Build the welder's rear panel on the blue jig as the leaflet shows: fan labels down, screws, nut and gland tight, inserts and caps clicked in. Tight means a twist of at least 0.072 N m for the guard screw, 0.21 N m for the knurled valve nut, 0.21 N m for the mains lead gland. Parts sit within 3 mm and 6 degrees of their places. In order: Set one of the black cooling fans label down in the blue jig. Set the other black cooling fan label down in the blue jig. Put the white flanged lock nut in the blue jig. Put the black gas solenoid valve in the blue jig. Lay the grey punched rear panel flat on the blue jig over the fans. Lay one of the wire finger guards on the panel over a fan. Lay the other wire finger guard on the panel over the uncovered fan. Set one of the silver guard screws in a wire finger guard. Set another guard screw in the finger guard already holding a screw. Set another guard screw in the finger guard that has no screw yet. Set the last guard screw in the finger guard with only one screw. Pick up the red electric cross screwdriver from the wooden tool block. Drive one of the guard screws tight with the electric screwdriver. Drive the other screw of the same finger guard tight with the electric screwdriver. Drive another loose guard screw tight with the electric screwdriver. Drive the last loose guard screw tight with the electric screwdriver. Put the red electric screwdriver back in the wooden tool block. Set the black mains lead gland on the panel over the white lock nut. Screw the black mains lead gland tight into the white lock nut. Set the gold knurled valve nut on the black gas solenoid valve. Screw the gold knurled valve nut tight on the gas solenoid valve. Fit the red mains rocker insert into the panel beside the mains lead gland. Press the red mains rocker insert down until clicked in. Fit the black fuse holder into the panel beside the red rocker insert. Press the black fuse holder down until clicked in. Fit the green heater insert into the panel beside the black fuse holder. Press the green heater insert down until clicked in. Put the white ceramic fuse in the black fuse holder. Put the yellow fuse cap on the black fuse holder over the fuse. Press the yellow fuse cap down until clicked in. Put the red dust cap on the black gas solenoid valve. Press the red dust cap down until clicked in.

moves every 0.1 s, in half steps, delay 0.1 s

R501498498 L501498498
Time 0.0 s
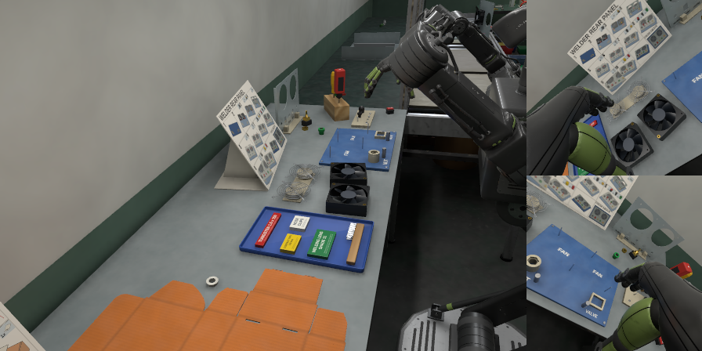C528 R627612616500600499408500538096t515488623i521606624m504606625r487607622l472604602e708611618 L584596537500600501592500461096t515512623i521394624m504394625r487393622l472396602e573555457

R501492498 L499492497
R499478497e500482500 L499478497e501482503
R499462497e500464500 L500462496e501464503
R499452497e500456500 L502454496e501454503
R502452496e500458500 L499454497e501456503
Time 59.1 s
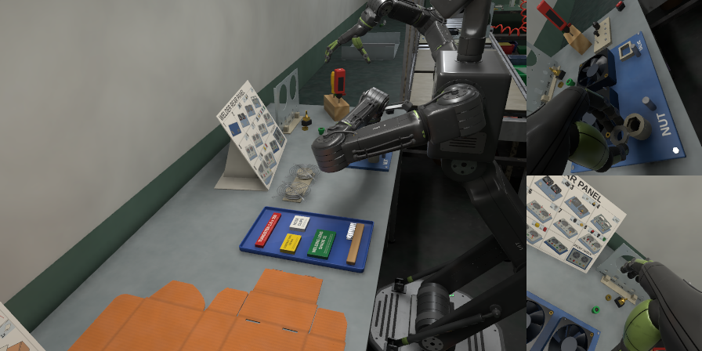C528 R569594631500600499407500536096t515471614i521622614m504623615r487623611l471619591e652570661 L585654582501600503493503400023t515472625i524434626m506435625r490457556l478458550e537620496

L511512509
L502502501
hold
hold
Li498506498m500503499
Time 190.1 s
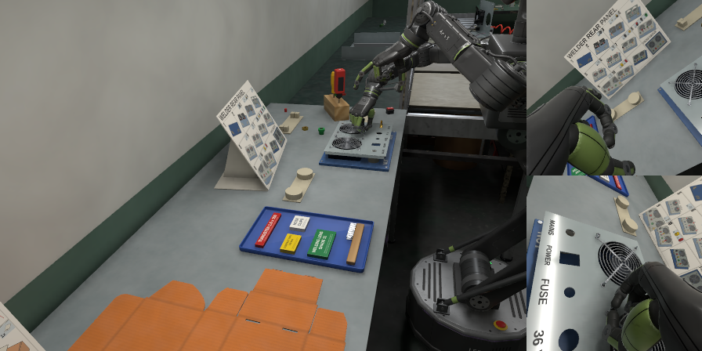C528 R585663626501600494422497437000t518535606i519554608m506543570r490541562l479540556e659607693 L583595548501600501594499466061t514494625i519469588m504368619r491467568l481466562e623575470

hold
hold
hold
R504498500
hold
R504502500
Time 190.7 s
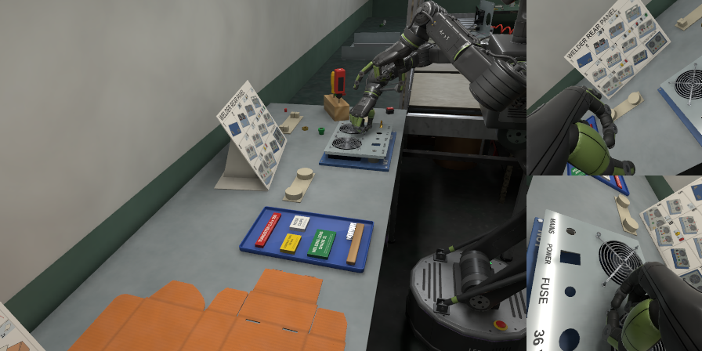C528 R585663626501600494422497437000t518535606i519554608m506543570r490541562l479540556e659607693 L583595548501600501594499466061t514494625i519469588m504368619r491467568l481466562e623575470

hold
R502502501
R502502501
hold
hold
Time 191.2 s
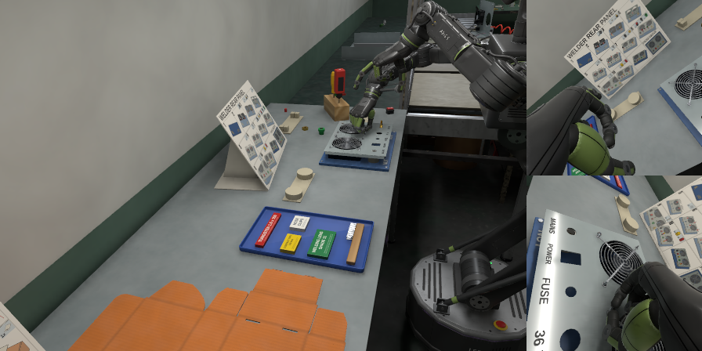C528 R585663625501600494422497437000t518535606i519554608m506543570r490541562l479540556e658607693 L583595548501600501594500466061t514494625i519469588m504368619r491467568l481466562e623575470

R504498502
R504494502
hold
R500496500
R500500500
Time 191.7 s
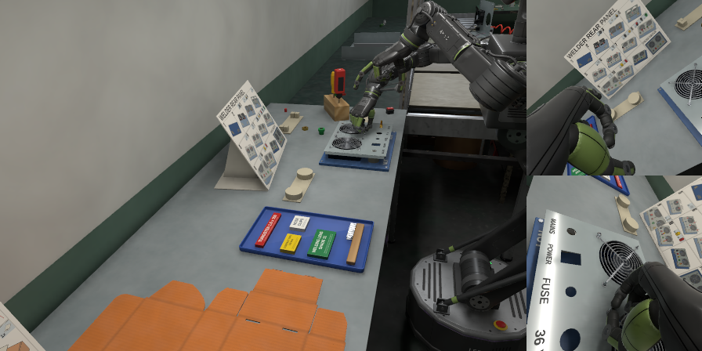C528 R585663626501600494422497437000t518535606i519554608m506543570r490541562l479540556e659607693 L583595548501600501594499466061t514494625i519469588m504368619r491467568l481466562e623575470

R502504501
hold
hold
R502498501
R502494501
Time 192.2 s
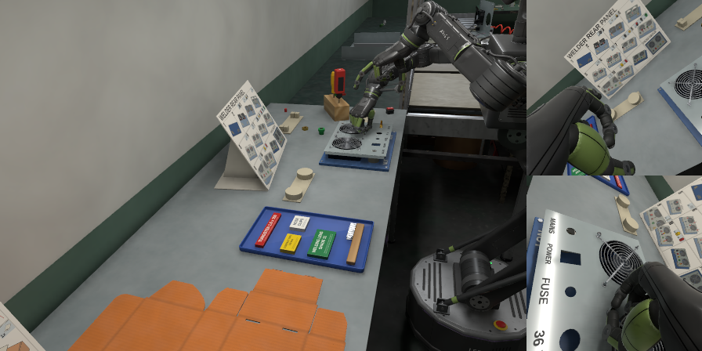C528 R584663626501600494422497437000t518535606i519554608m506543570r490541562l479540556e658607693 L583595548501600501594500466061t514494625i519469588m504368619r491467568l481466562e623575470

R504494502
hold
R506498501
hold
R504502502
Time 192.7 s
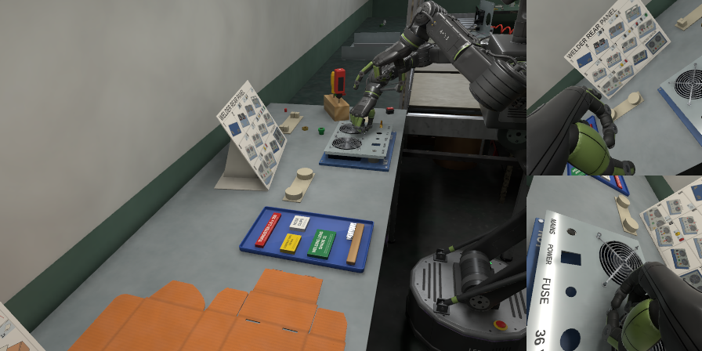C528 R585663626501600494423497437000t518535606i519554608m506543570r490541562l479540556e659607693 L583595548501600501594499466061t514494625i519469588m504368619r491467568l481466562e623575470

R502504501
hold
hold
hold
R504498502
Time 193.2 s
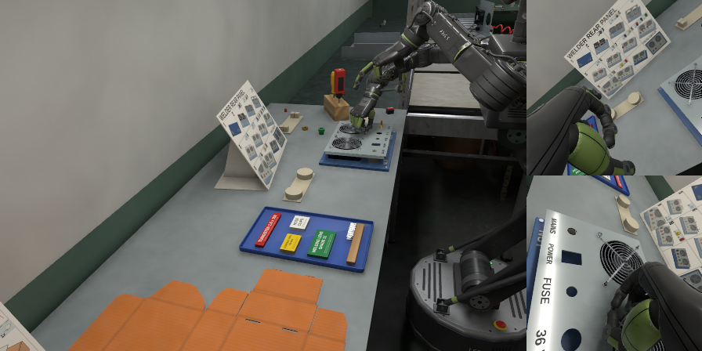C528 R585663625501600494422497437000t518535606i519554608m506543570r490541562l479540556e659607693 L583595548501600501594500466061t514494625i519469588m504368619r491467568l481466562e623575470

R504496502
R502494501
hold
R500496500
R501500498
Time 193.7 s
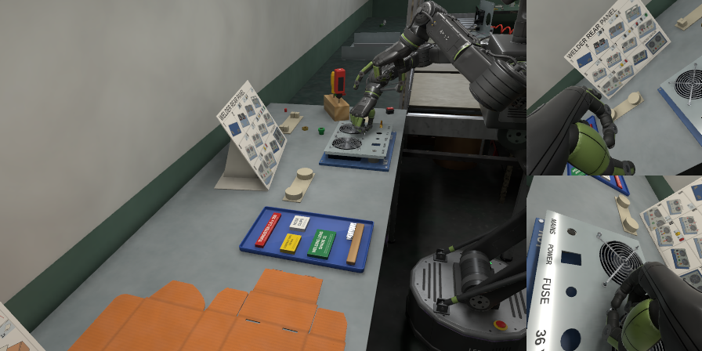C528 R585663626501600494422497437000t518535606i519554608m506543570r490541562l479540556e659607693 L583595548501600501594499466061t514494625i519469588m504368619r491467568l481466562e623575470

R503502499
R502504501
hold
hold
Rt499501500i500497499m500500499r500500499
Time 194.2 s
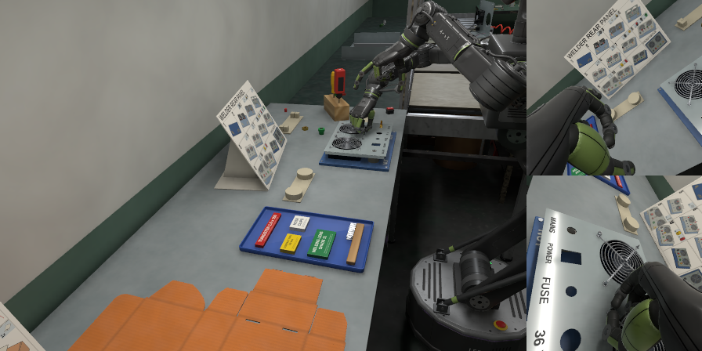C528 R585664625501600494422497437000t518535606i519554608m506543570r490541562l479540556e658607693 L583595548501600501594499466061t514494625i519469588m504368619r491467568l481466562e623575470

hold
Ri501498499
Rt500501499i500500499r500500501
Rt501499500i500502500m500500501
Rt501497500i499504500
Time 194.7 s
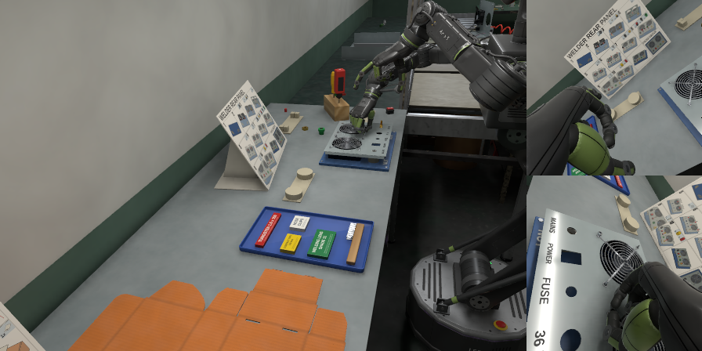C528 R585664625501600494422497437000t517535606i519554608m506543569r490541562l479540556e658607693 L583595548501600501594499466061t514494625i519469588m504368619r491467568l481466562e623575470

Rt500494500i499506500
Rt500497500i499507500m500500502r500500502l500500501
Rm500500502l500500502
Rt500501500m500500502r500500502
Rt500501500i500501500m500500502r500500502
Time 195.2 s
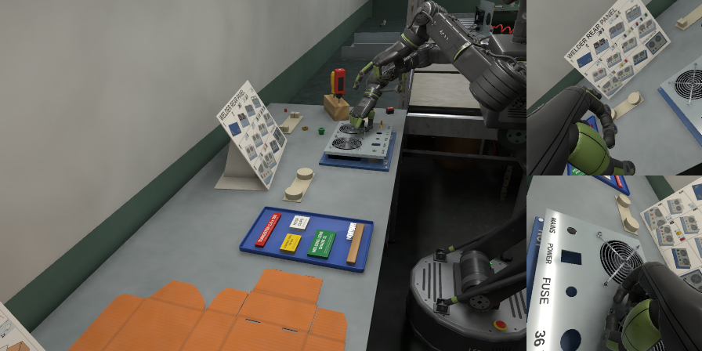C528 R585664625501600494422497437007t517530606i518562608m506543572r490541564l478540558e658607693 L583595548501600501594499466061t514494625i519469588m504368619r491467568l481466562e623575470

Rm500500502l500499501
R504496500
R504486502
R502476501l501500501
R502472501
R502476501
R504484502
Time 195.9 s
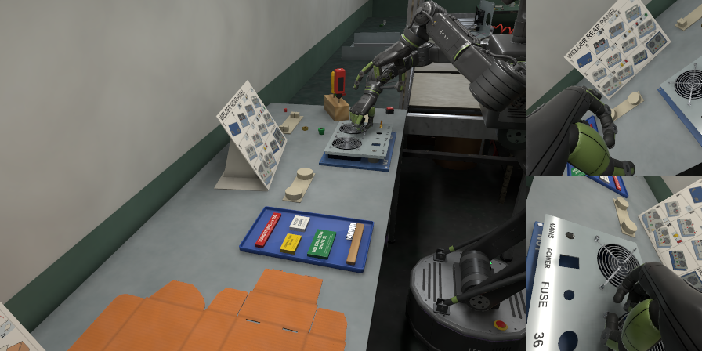C528 R585660625501600494423497437007t517531606i518562608m506543574r490541566l479539559e658606693 L583595548501600501594499466061t514494625i519469588m504368619r491467568l481466562e623575470

hold
hold
hold
R504488511500508500500
R507480523500518500500
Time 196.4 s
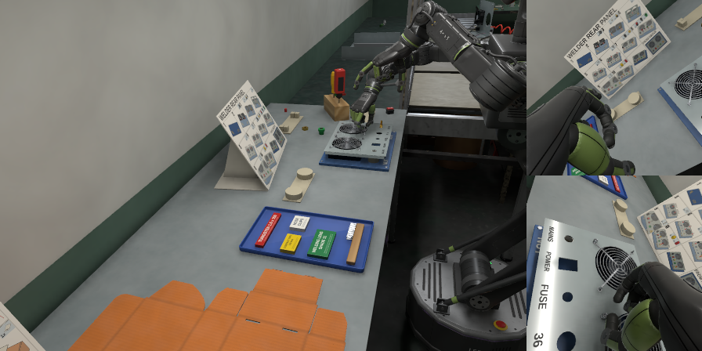C528 R585658625501600494422497437007t517531606i518562608m506543574r490541566l479539560e659605694 L583595548501600501594499466061t514494625i519469588m504368619r491467568l481466562e623575470

R513482534500526500500
R517492541500532500500e528486521
R517500545500536500500
R516502547502538501500
R517504545502538501500
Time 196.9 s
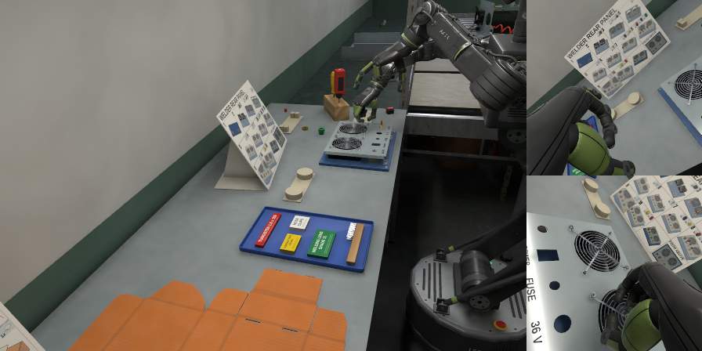C528 R588656636499600494408497461007t517531606i518562608m506543574r490541566l479539560e665602699 L583595549501600501594500466061t514494625i519469588m504368619r491467568l481466562e623574470

R517504545500538500500
R517504545501536498500
R516504547503536499500
R516504547502538501500
R517504545502538501500
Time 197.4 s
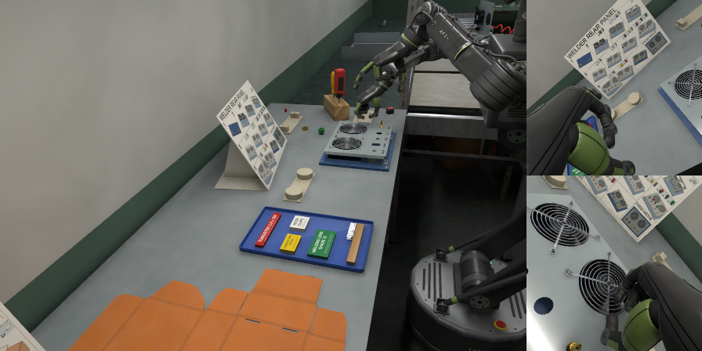C528 R592657648497600496400497495007t517531606i518562608m506543574r490541566l479539560e673603703 L583595549501600501594499466061t514494625i519469588m504368619r491467568l481466562e623575470

R517504545501536498500e515498507
R515504544501536498500e511496505
R515504544502536501500e513500506
R517504545502536501500
R517506545501538498500
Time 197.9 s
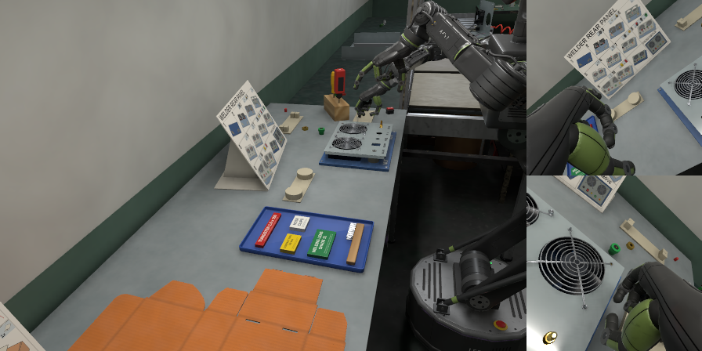C528 R596659660496600498404497529007t517531606i518562608m506543574r490541566l479539560e677604705 L583595549501600501594499466061t514494625i519469588m504368619r491467568l481466562e623575470

R515504544501538498500
R515504544503536499500
R515504544503536499500
R515504544500536500500
R516504547500538500500
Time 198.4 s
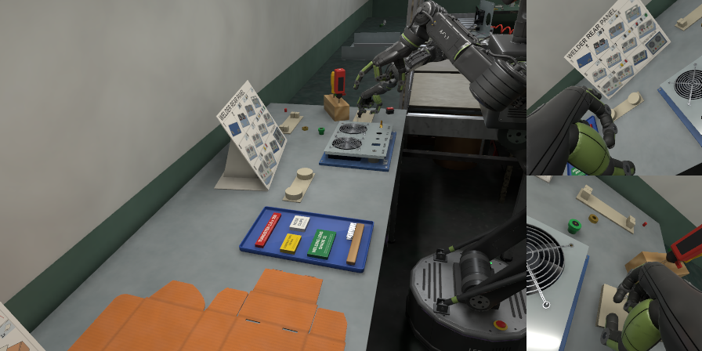C528 R600660672497600500420497560007t517531606i518562608m506543574r490541566l479539560e680605706 L583595549501600501594499466061t514494625i519469588m504368619r491467568l481466562e623575470

R516504547501538498500
R515506544501538498500e496498498
R515506544503536499500e496498498
R515504544503536499500e498500499
R517504545501536498500
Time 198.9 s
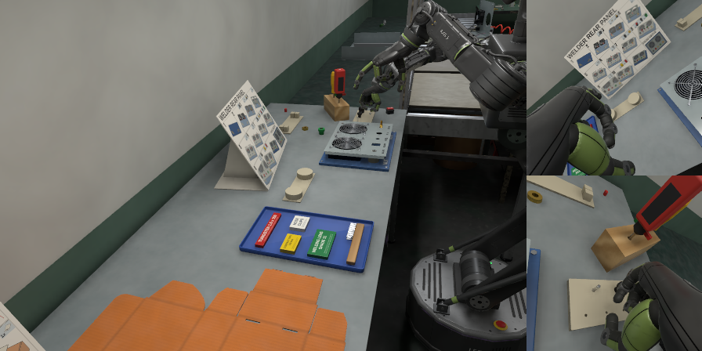C528 R604662685498600502445497584007t517531606i518562608m506543574r490541566l479539560e681606706 L583595549501600501594500466061t514494625i519469588m504368619r491467568l481466562e623575470

R514502546501538498500
R514504546501538498500
R515504544500538500500
R517504545502536501500
R517506545503536499500
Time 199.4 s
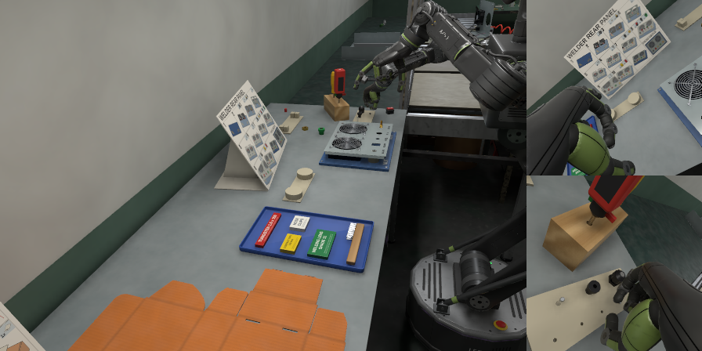C528 R607663697499600503477497597007t517531606i518562608m506543574r490541566l479539560e681607706 L583595549501600501594499466061t514494625i519469588m504368619r491467568l481466562e623575470

R515508544501536498500
R513510543501536498500e493502497
R512514536501530498500e493502497
R508518526500520500500e493504497
R506512511500510500500
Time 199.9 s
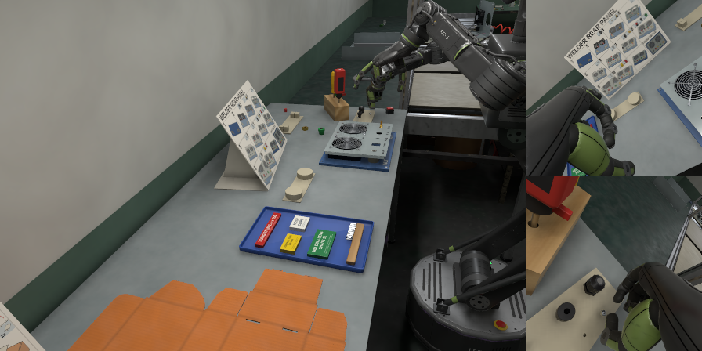C528 R611667708501600503508497600007t517531606i518562608m506543574r490541566l479539560e680608705 L583595549501600501594500466061t514494625i519469588m504368619r491467568l481466562e623574470

R503502503
hold
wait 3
R501498498
hold
hold
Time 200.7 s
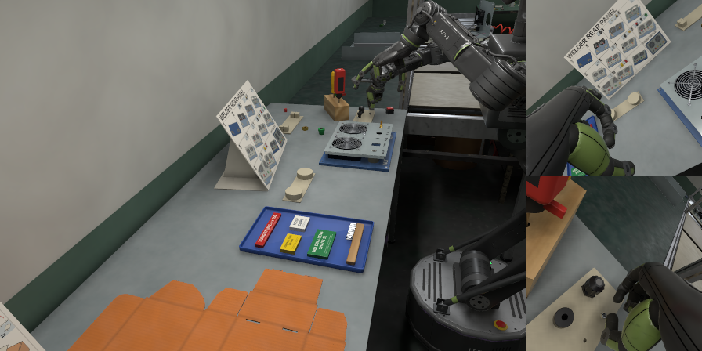C528 R611668709501600503510496599007t517531606i518562608m506543574r490541566l479539560e679608705 L583595549501600501594499466061t514494625i519469588m504368619r491467568l481466562e623575470

R503498499
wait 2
R504512500
R504524500502502501500
R504528500
R503522499
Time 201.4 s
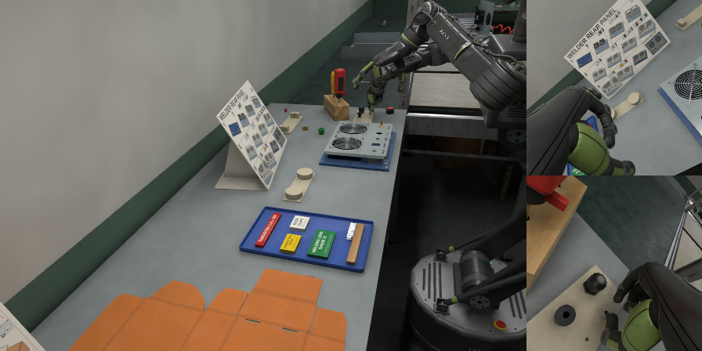C528 R612671709501600504511496599007t517531606i518562608m506543574r490541566l479539560e679610705 L583595549501600501594499466061t514494625i519469588m504368619r491467568l481466562e623575470

R503512499
hold
hold
R502498501499500502500
hold
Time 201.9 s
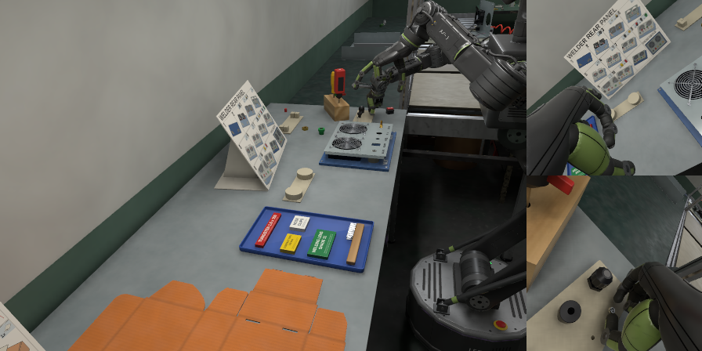C528 R612674709501600504511496599007t517531606i518562608m506543574r490541566l479539560e679611704 L583595549501600501594499466061t514494625i519469588m504368619r491467568l481466562e623575470

hold
Rt500505500i500495500
hold
Ri501495500
Rt500502500i501495500
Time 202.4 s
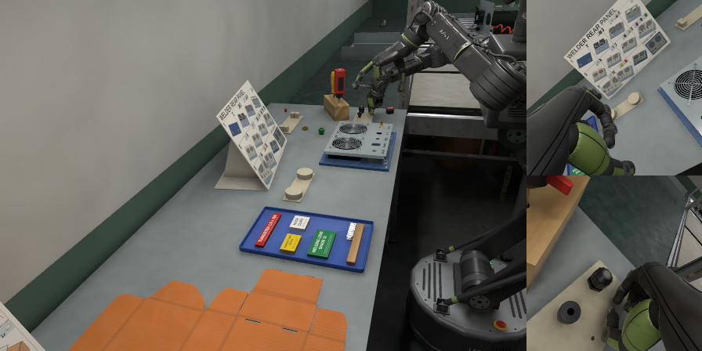C528 R612674709500600504511496599001t517534606i518559608m506543574r490541566l479539560e680611705 L583595549501600501594499466061t514494625i519469588m504368619r491467568l481466562e623575470

Rt500497500i501495500
Ri500495500
Rt500500499i500499499
Ri500500499m500500498r500500498l500500498
Rt500503499i500499499m500500497r500500497
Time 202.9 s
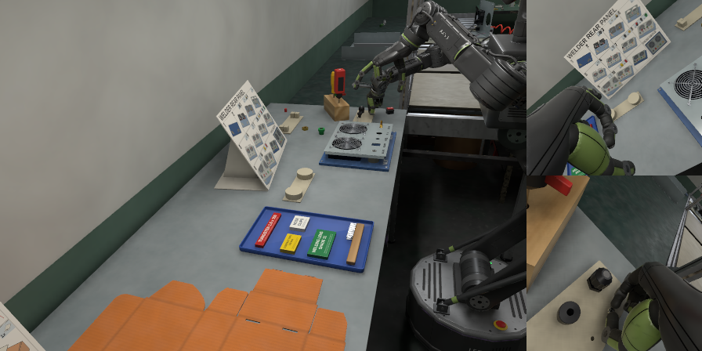C528 R612674709500600504511496599000t517533606i519553608m506543574r490541566l479539560e680611705 L583595549501600501594499466061t514494625i519469588m504368619r491467568l481466562e623575470

Rl500500497
Rm500500498r500500498
Rm500500498r500500498
hold
hold
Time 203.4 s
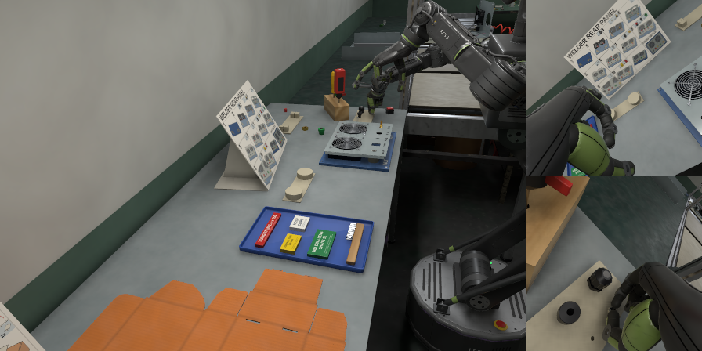C528 R612674709500600504511496599000t517535606i519554608m507543570r490541562l479539556e680611705 L583595549501600501594499466061t514494625i519469588m504368619r491467568l481466562e623575470

R501496498
R501492498
R502490501
R502490501t500502500i500498499
hold
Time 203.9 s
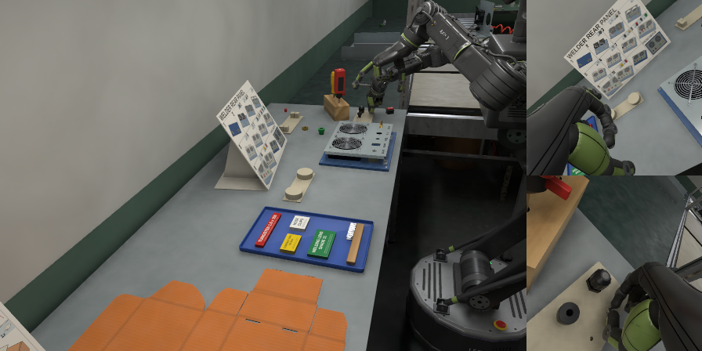C528 R612673709500600504511496599000t517535606i519553608m507543569r490541562l479539556e680611705 L583595549501600501594499466061t514494625i519469588m504368619r491467568l481466562e623575470

R503496499
hold
hold
R502500501
R502504501
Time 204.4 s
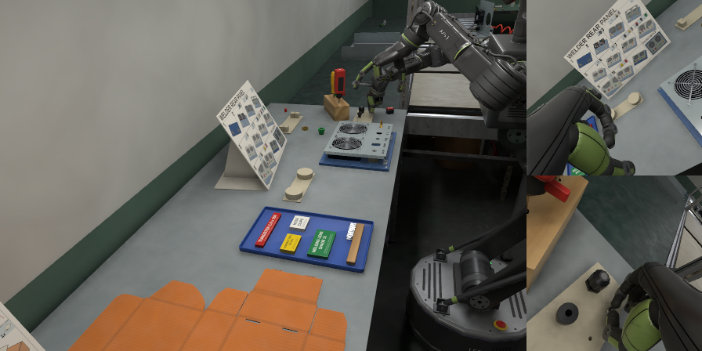C528 R612672709500600504511496599000t517535607i519553608m507543569r490541562l479539556e680611705 L583595549501600501594499466061t514494625i519469588m504368619r491467568l481466562e623575470

R503506499
R501504498
R501502498
hold
hold
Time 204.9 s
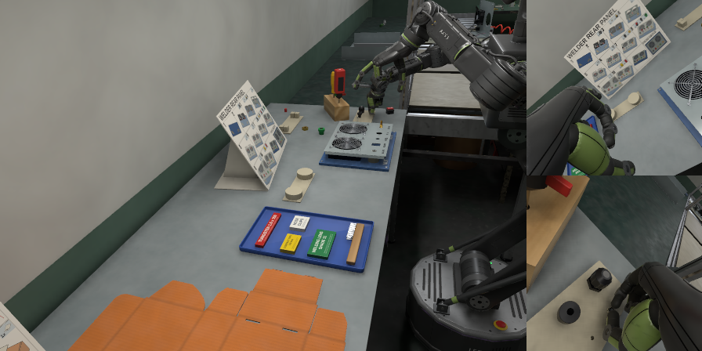C528 R612674709500600504511496599000t517535607i519553608m507543569r490541562l479539556e680611705 L583595549501600501594499466061t514494625i519469588m504368619r491467568l481466562e623575470

hold
Ri500499500
Rt500500501i500500501
Rt500498500i500502500
Rt500495500i499505499
Rt500493500i499509500m500500501r500500501l500500501
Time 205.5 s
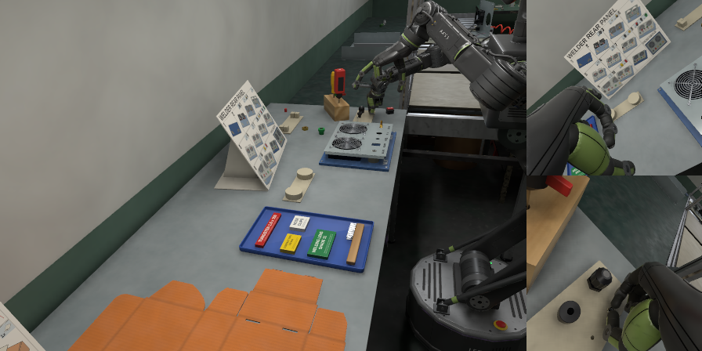C528 R612674709500600504511496599000t517535607i519554608m507543569r490541562l479539556e680611705 L583595549501600501594499466061t514494625i519469588m504368619r491467568l481466562e623575470

R502498501t500498500i499507500m500500502r500500502l500500502
hold
Rm500500502r500500502l500500502
Rm500500502r500500502
Rm500500502
Rm500500502r500500501
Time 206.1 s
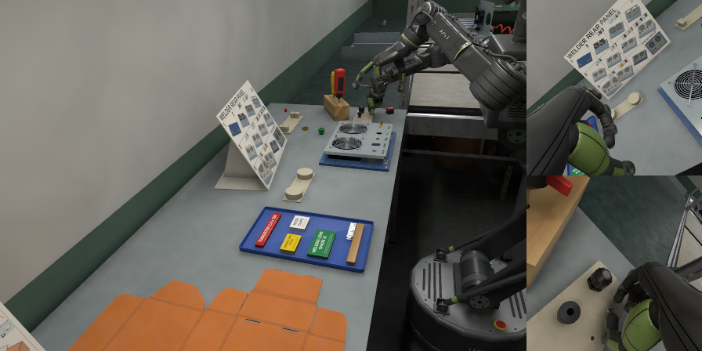C528 R612674709500600504511496599006t517531607i518562608m507543573r490540565l478539559e680611705 L583595549501600501594499466061t514494625i519469588m504368619r491467568l481466562e623575470

hold
Rr500500501l501500501
hold
R500498500
R500500500502498501500
R500500500
R502498501500500500500
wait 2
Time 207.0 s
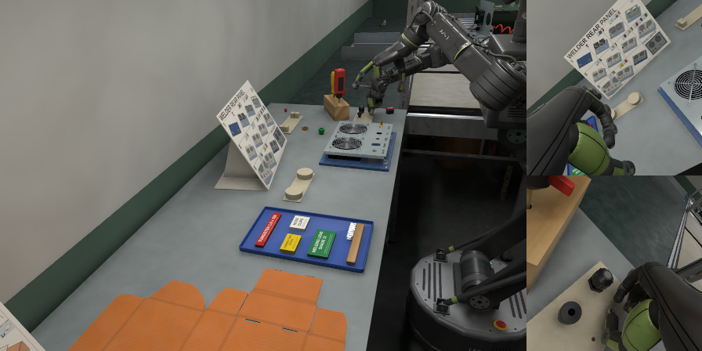C528 R611674709500600505510495599006t517531607i518562608m507543574r490541566l479539560e680611705 L583595549501600501594499466061t514494625i519469588m504368619r491467568l481466562e623575470

R499498497
hold
R499498497
hold
hold
hold
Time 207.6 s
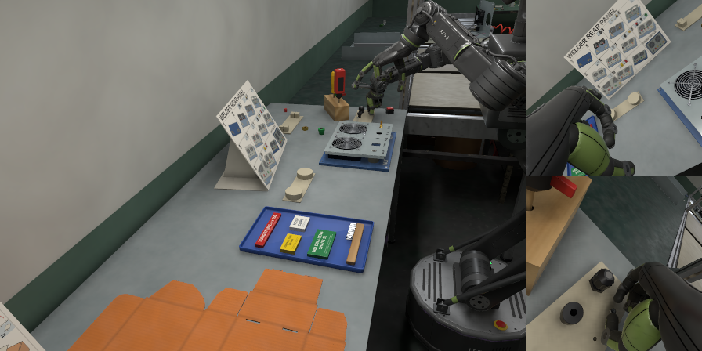C528 R611674709500600505511495599006t517531607i518562608m507543574r490541566l479539560e679612704 L583595549501600501594499466061t514494625i519469588m504368619r491467568l481466562e623575470

Rt501505500i501495500
hold
Rt500504500i500495500
Rt500502500i500495500
Rt500497500i501495500
Ri501495500
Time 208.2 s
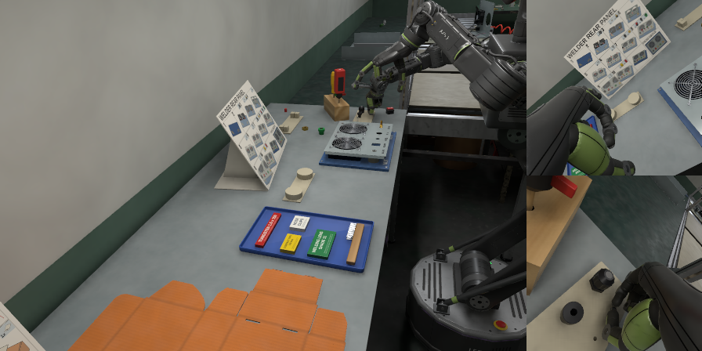C528 R611674709500600505511495599000t518536607i519556608m507543574r490541566l479539560e679612704 L583595549501600501594499466061t514494625i519469588m504368619r491467568l481466562e623575470

Rt500500499i500499499r500500499l500500499
Rm500500498r500500498l500500498
Rt500503499i500499499m500500497r500500497l500500497
Rr500500497
Rm500500498l500500498
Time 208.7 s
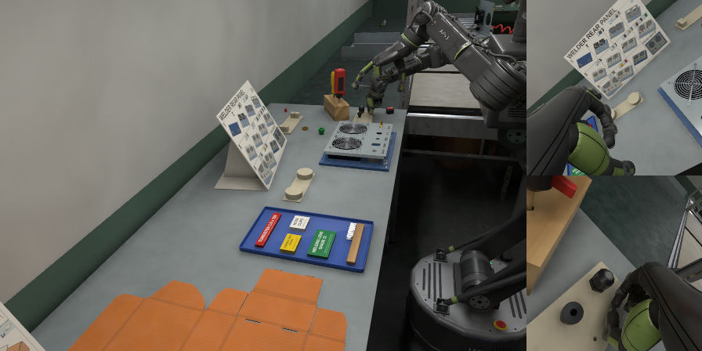C528 R611674709500600505511495599000t518535606i519554608m507543572r490540564l479539558e679612704 L583595549501600501594499466061t514494625i519469588m504368619r491467568l481466562e623575470

Rm500500498r500501498
hold
R502496501
R502494501
R501490498
R501490498
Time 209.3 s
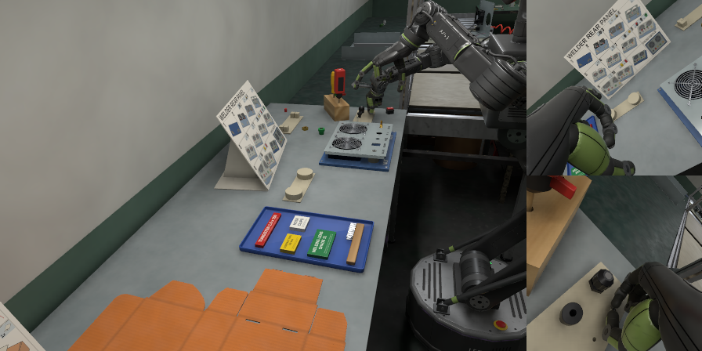C528 R611674709500600504511496599000t518535606i519554608m507543569r490541562l479539556e679611704 L583595549501600501594499466061t514494625i519469588m504368619r491467568l481466562e623575470

R502492501
hold
hold
R503498499
hold
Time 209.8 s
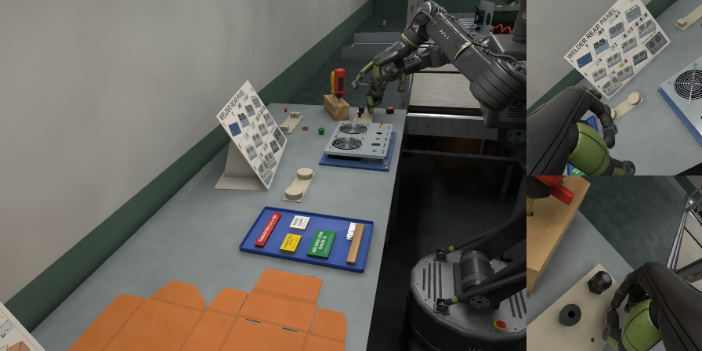C528 R611672709500600504510496599000t518535606i519554608m507543569r490541562l479539556e679611705 L583595549501600501594499466061t514494625i519469588m504368619r491467568l481466562e623575470

hold
R502502501
R502504501
R501506498
R501504498
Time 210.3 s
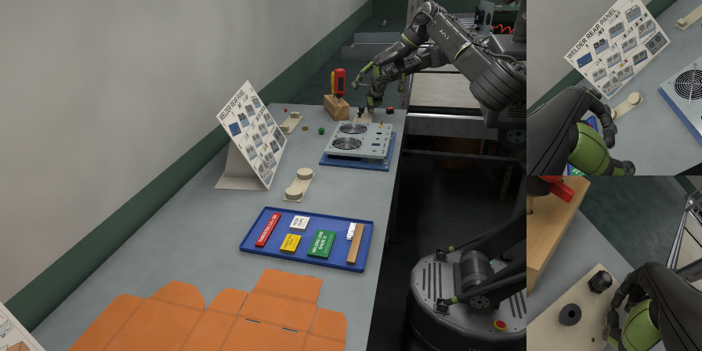C528 R611673709500600504511496599000t518535606i519554608m507543569r490541562l479539556e679611704 L583595549501600501594499466061t514494625i519469588m504368619r491467568l481466562e623575470

hold
hold
hold
hold
Rt500499500i500499500
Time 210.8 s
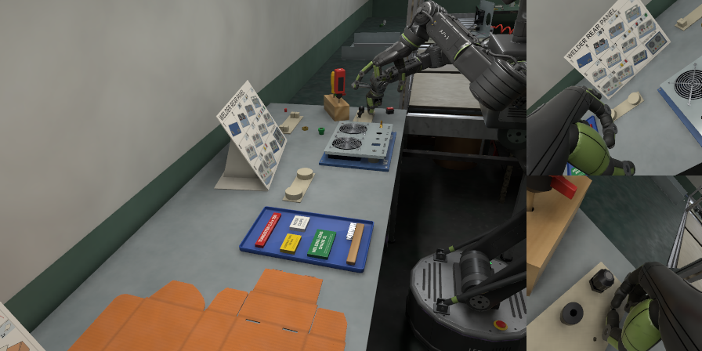C528 R611674709500600505511495599000t518535606i519554608m507543569r490541562l479539556e679612704 L583595549501600501594499466061t514494625i519469588m504368619r491467568l481466562e623575470

Rt500498500i500502500
Rt500495500i499505500
Ri499509500m500500501r500500501l500500501
Rt500498500m500500502r500500502l500500502
Rt500501500r500499503
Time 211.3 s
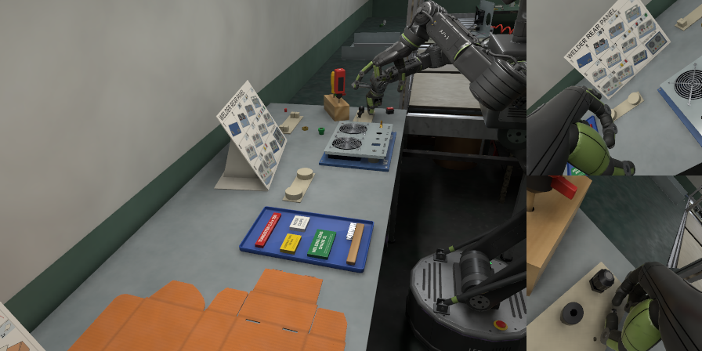C528 R611674709500600505511495599005t518531606i518559608m507543570r490541562l479539556e679612704 L583595549501600501594499466061t514494625i519469588m504368619r491467568l481466562e623575470

Rt500501500m499500503r500499503l500500502
Rm499500503
hold
hold
R504498500498500499500l501500501
R504500500
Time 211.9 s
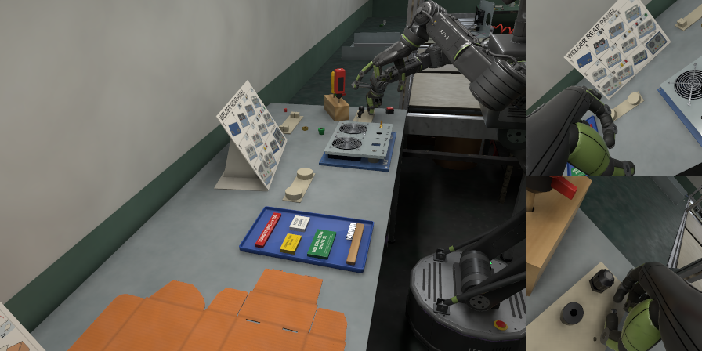C528 R611674709500600505511495599007t518531606i518563608m506543574r491540565l478539559e679612704 L583595549501600501594499466061t514494625i519469588m504368619r491467568l481466562e623575470

hold
hold
R502498501
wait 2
R504498500
R506498501502500501500
hold
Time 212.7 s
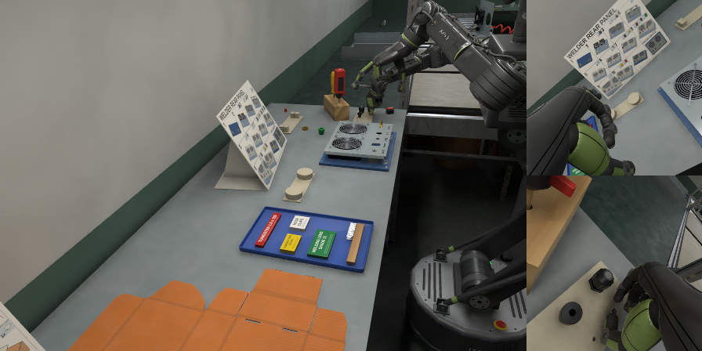C528 R611674709501600504511496599007t518531606i518563608m506543574r491540566l479539560e679612704 L583595549501600501594499466061t514494625i519469588m504368619r491467568l481466562e623575470

hold
hold
Rt500505500i501495500
hold
Ri500494500
Rt500497500i500494500
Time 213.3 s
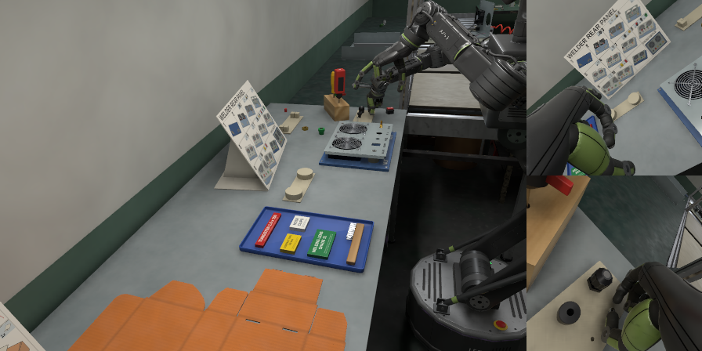C528 R612674709500600504510496599002t518534607i519560608m506543574r491540566l479539560e680612705 L583595549501600501594499466061t514494625i519469588m504368619r491467568l481466562e623575470

Ri500494500
Ri501494499
Rt500502499i500498498m500501500l500500499
Rt500505500i500498499l500499500
Rt500501500i500499500
